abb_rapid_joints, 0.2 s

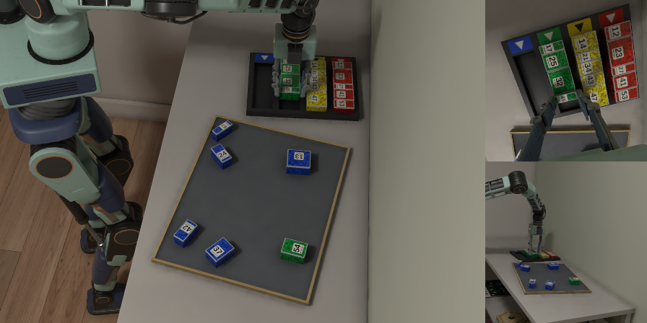R joints -128 -64 -121 94 -62 60 -45, 550 -126 54, 0 0 -100, 95 -30 0, 49. Torso joints 425. Base. Camera 113 -1249 1288, 17 59 -79, 97 -25 2
MoveAbsJ [-128.0,-64.2,-120.8,93.8,-62.2,60.5,-45.3], vmax, fine, tool0;
g_MoveTo 49.1;
Set_torso [425.3];
Set_base [0.0,0.0,0.0];

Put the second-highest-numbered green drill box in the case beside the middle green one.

MoveAbsJ [-128.3,-64.9,-121.5,93.8,-63.1,59.7,-44.8], vmax, fine, tool0;
g_MoveTo 43.4;
Set_base [0.0,0.1,0.0];
